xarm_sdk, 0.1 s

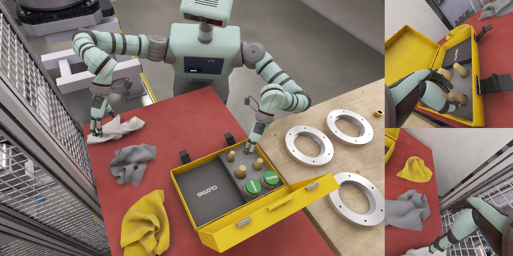R 580 -336 158, -1 0 -100, 96 -27 -1, 77, tips 13 -6 104, 18 84 105, 3 85 105. L 581 183 73, 0 0 -100, -94 35 0, 29, tips 13 -18 105, 18 -61 105, 3 -60 105. Base. Camera 1039 -32 792, -59 0 -81, -5 100 3
right.set_servo_cartesian([579.5, -336.5, 157.8, -179.6, -0.1, 74.5])
right.set_gripper_position(816)
right.move_thumb(12.8, -5.9, 104.3)
right.move_index(17.7, 83.7, 105.5)
right.move_middle(3.4, 84.6, 105.3)
left.set_servo_cartesian([580.6, 182.9, 72.9, 179.8, 0.0, -110.3])
left.set_gripper_position(310)
left.move_thumb(12.9, -18.5, 104.7)
left.move_index(17.8, -60.5, 105.3)
left.move_middle(3.0, -60.4, 105.2)
base.move(0.0, 0.0, 0.0)

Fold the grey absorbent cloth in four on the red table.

right.set_servo_cartesian([582.9, -333.8, 149.1, -180.0, -0.4, 78.5])
right.set_gripper_position(603)
right.move_thumb(12.8, 7.1, 104.3)
right.move_index(17.7, 71.7, 105.4)
right.move_middle(3.4, 72.6, 105.3)
left.set_servo_cartesian([580.6, 180.1, 103.3, 179.8, 0.1, -110.4])
left.set_gripper_position(315)
left.move_thumb(13.1, -18.2, 104.7)
